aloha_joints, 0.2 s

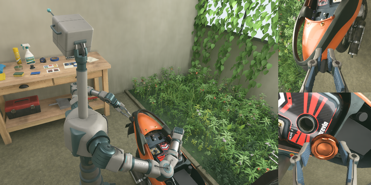R joints 66 27 -61 76 -118 97 11, 584 -175 233, 0 0 -100, 51 -86 0, 63. L joints 32 84 -34 143 -121 54 -25, 414 253 362, 58 -33 -74, -81 -13 -57, 13. Torso joints 300. Base. Camera -150 -884 1332, 43 74 -51, 87 -48 4
[0.550, 1.463, -0.591, 2.504, -2.112, 0.939, -0.437, 0.13, 1.157, 0.471, -1.071, 1.330, -2.061, 1.687, 0.184, 0.65, 0.300, 0.000, 0.000, 0.000]

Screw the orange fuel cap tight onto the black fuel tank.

[0.549, 1.463, -0.592, 2.504, -2.114, 0.939, -0.436, 0.13, 1.150, 0.401, -1.069, 1.342, -2.088, 1.712, 0.251, 0.56, 0.300, 0.000, 0.000, 0.000]
